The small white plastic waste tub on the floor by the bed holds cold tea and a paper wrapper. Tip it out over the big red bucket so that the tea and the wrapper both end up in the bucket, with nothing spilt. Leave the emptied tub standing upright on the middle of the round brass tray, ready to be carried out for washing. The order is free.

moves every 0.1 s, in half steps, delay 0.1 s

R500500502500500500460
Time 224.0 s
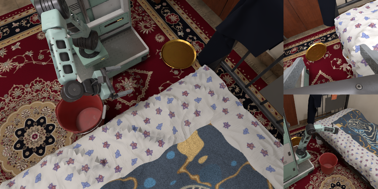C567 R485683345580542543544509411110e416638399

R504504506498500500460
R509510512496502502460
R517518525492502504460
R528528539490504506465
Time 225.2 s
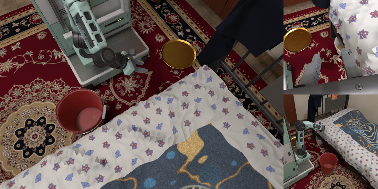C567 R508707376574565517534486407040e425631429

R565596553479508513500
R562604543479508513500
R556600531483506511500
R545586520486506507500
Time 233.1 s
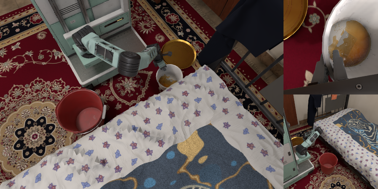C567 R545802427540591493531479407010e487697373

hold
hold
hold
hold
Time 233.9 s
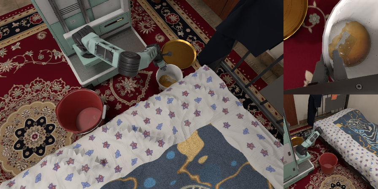C567 R545802427540591493531479407010e487697373

hold
hold
hold
hold
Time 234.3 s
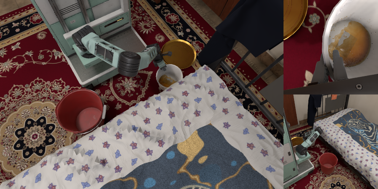C567 R545802427540591493531479407010e487697373

hold
hold
hold
hold
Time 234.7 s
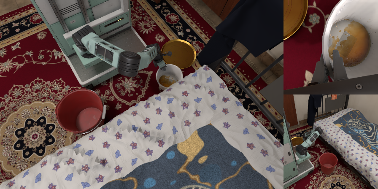C567 R545802427540591493531479407010e487697373

hold
hold
hold
hold
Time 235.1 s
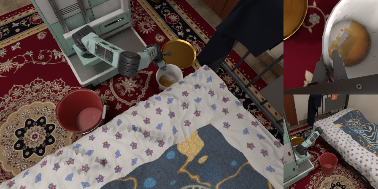C567 R545802427540591493531479407010e487697373

hold
hold
hold
hold
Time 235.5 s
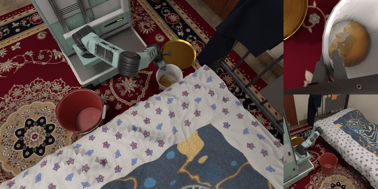C567 R545802427540591493531479407010e487697373

hold
hold
hold
hold
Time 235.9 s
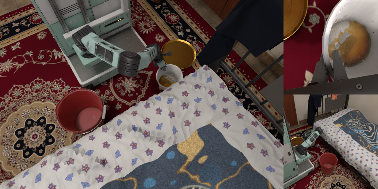C567 R545802427540591493531479407010e487697373

hold
hold
hold
hold
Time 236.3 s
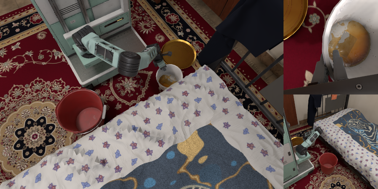C567 R545802427540591493531479407010e487697373

hold
hold
hold
hold
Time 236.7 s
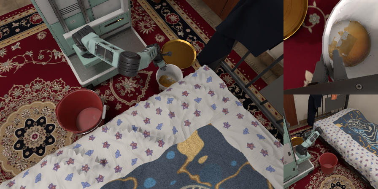C567 R545802427540591493531479407010e487697373

hold
hold
hold
hold
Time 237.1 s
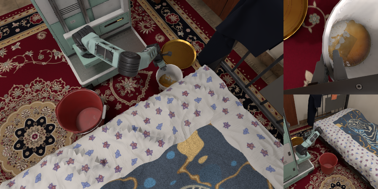C567 R545802427540591493531479407010e487697373

hold
hold
hold
hold
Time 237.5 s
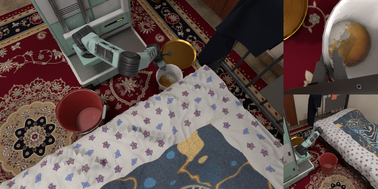C567 R545802427540591493531479407010e487697373

hold
hold
hold
hold
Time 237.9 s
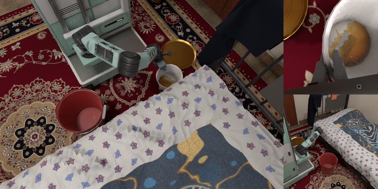C567 R545802427540591493531479407010e487697373

hold
hold
hold
hold
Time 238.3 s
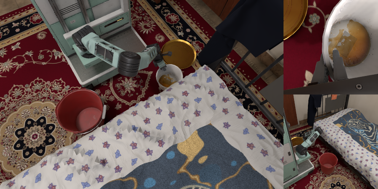C567 R545802427540591493531479407010e487697373

hold
hold
hold
hold
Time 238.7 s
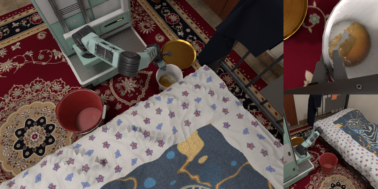C567 R545802427540591493531479407010e487697373

hold
hold
hold
hold
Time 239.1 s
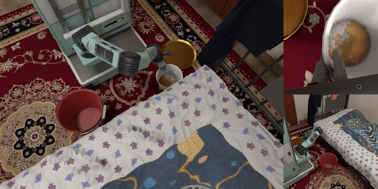C567 R545802427540591493531479407010e487697373

hold
hold
hold
hold
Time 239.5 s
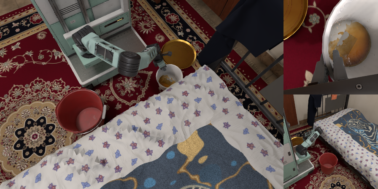C567 R545802427540591493531479407010e487697373

hold
hold
hold
hold
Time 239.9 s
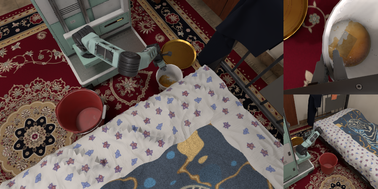C567 R545802427540591493531479407010e487697373

hold
hold
hold
hold
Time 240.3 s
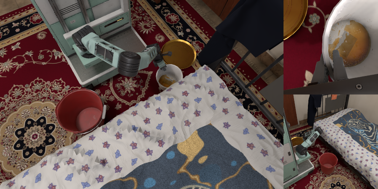C567 R545802427540591493531479407010e487697373

hold
hold
hold
hold
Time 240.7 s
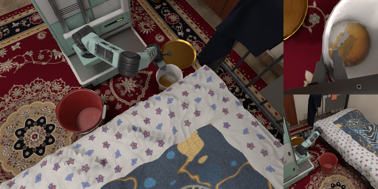C567 R545802427540591493531479407010e487697373

hold
hold
hold
hold
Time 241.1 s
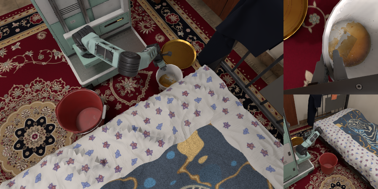C567 R545802427540591493531479407010e487697373

hold
hold
hold
hold
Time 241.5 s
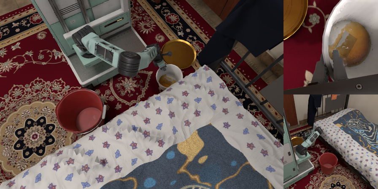C567 R545802427540591493531479407010e487697373

hold
hold
hold
hold
